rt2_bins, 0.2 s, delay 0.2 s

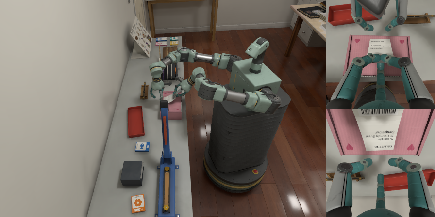R 602 -225 125, 0 0 -100, 73 68 0, 44, tips 0 -30 146, 26 15 146, -26 15 146. L 487 -195 138, 66 -20 -72, 10 -93 36, 2, tips 0 9 145, 7 -4 145, -9 -5 145. Base. Camera 785 979 1175, -12 -71 -69, -97 23 -7

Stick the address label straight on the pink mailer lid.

0 122 130 119 128 128 128 175 128 128 128 128 128 128 128 128 128 124 129 118 128 128 128 255 128 128 128 128 128 128 128 128 128 128 128 128
